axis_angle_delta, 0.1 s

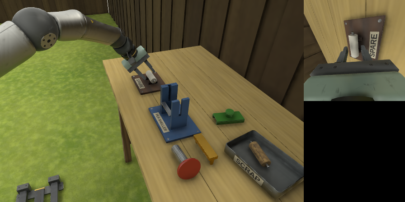R 716 415 53, 57 -1 -82, -82 0 -57, 41. Base. Camera 453 -414 544, 26 76 -60, 95 -33 -1

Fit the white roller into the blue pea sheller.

position: 0.8 0.0 -1.0; rotation: 0.60 -0.78 0.19 0.1
base: 0.0 0.0 0.0
